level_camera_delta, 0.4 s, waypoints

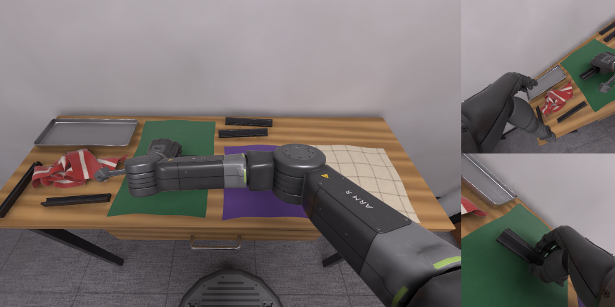R -199 518 369, -1 97 25, -10 -25 96, 19, tips 15 28 124, 21 63 125, 4 62 125, -13 61 121, -28 60 109. L -424 197 216, 0 100 0, 0 0 -100, 96, tips 15 12 123, 21 -106 124, 4 -106 125, -13 -107 122, -28 -104 102. Base. Head 0 50. Camera 1378, 0 79 61, 100 0 0

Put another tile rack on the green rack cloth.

R500510501500500499485t500515496i499491498m500495498r500499500l501500500 L500500500 B500500500
